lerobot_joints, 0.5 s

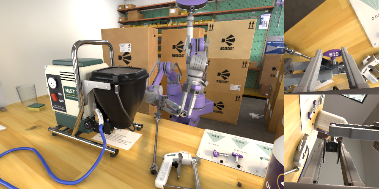R joints -49 61 108 87 53 -16, 394 587 124, -20 98 -2, -23 -3 97, 30. L joints 54 16 99 13 78 -44, 353 593 118, 23 4 -97, -18 98 0, 41. Torso joints 329. Camera 787 1211 447, -30 -90 -31, -95 33 -1
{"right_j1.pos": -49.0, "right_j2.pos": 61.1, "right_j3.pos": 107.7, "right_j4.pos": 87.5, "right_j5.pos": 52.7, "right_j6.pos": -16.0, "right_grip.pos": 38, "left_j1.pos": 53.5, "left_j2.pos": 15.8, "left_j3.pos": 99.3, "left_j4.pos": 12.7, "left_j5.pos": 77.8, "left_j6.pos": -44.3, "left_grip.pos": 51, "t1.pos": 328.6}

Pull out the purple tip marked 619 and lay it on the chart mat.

{"right_j1.pos": -48.9, "right_j2.pos": 61.2, "right_j3.pos": 107.5, "right_j4.pos": 87.8, "right_j5.pos": 51.5, "right_j6.pos": -16.1, "right_grip.pos": 1, "left_j1.pos": 55.6, "left_j2.pos": 12.9, "left_j3.pos": 101.5, "left_j4.pos": 12.7, "left_j5.pos": 79.1, "left_j6.pos": -46.5, "left_grip.pos": 38, "t1.pos": 328.6}
